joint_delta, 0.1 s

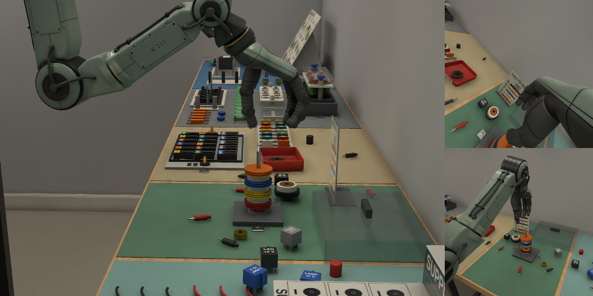R joints 17 0 124 15 -89 -21, 528 -66 196, 1 -1 -100, 99 14 1, 57, tips 20 18 148, 27 94 150, 5 95 150, -16 94 146. Torso joints 821. Camera 320 -1326 515, 8 95 -29, 100 -9 0

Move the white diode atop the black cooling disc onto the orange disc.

R428509454431557602494t500501500i500499500m500499500r500499500
